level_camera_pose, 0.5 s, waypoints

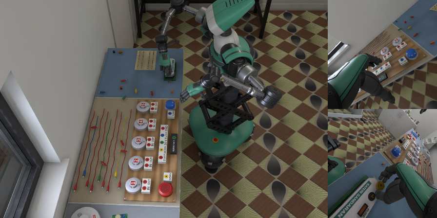R -27 1496 1581, 0 100 0, 20 0 -98, 31, tips 15 24 124, 23 70 125, 6 70 126, -10 40 66, -21 39 60. L 112 1318 1176, 0 100 0, 100 0 -5, 96, tips 15 12 123, 21 -106 124, 4 -106 125, -13 -107 122, -28 -104 102. Base. Camera 1563, -3 77 64, 100 4 0
R493874645500600500520500402031t500500500i500500500m500500500r500500500l500500500 L528830544500600500600500495096t500500500i500500500m500500500r500500500l500500500 B500500500

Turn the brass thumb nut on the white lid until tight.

R493874646500600500519500402020t500508500i500493500m500491500
